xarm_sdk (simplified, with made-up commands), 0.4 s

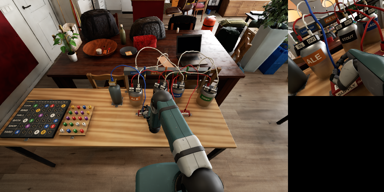R 641 182 64, 56 74 -38, 80 -60 1, 0, tips 19 37 104, 20 53 106, 7 45 63. Base. Camera 16 172 949, 65 -1 -76, -1 -100 0
arm.set_servo_cartesian([641.0, 182.3, 64.4, 179.2, -67.8, 53.9])
arm.set_gripper_position(0)
arm.move_thumb(18.6, 37.3, 104.4)
arm.move_index(19.5, 53.1, 106.2)
arm.move_middle(6.6, 45.0, 62.7)
base.move(0.0, 0.0, 0.0)

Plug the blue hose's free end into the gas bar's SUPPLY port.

arm.set_servo_cartesian([633.3, 175.9, 70.3, 178.9, -67.7, 53.9])
arm.move_thumb(16.5, 29.3, 106.7)
arm.move_index(17.5, 64.7, 107.5)
arm.move_middle(6.6, 44.5, 69.7)
base.move(-0.1, 0.0, 0.0)
